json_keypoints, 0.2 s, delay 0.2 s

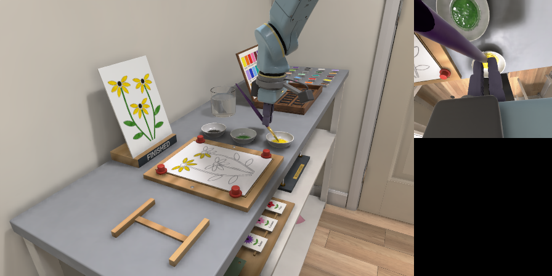R 540 1 63, 7 -1 -100, 1 -100 1, 7. Camera 304 664 355, 48 -76 -44, -86 -51 -5
{"arm": {"points": [531.6, 2.4, 183.0, 540.1, 14.6, 63.2, 540.2, -12.5, 63.5]}}

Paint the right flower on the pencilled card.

{"arm": {"points": [537.7, 3.7, 190.7, 546.3, 12.3, 70.9, 546.5, -7.8, 71.1]}}
